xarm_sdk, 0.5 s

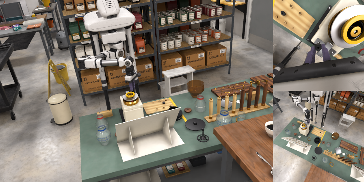R 629 38 236, -1 0 -100, 77 -64 -1, 22. Base. Camera 2274 -205 1117, -87 14 -48, 23 97 -12
arm.set_servo_cartesian([629.1, 37.6, 236.1, -179.4, 0.2, 50.5])
arm.set_gripper_position(171)
base.move(0.0, 0.0, 0.0)

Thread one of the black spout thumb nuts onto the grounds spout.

arm.set_servo_cartesian([629.5, 37.3, 227.4, -179.5, 0.2, 50.8])
arm.set_gripper_position(3)
base.move(0.1, -0.1, 0.0)
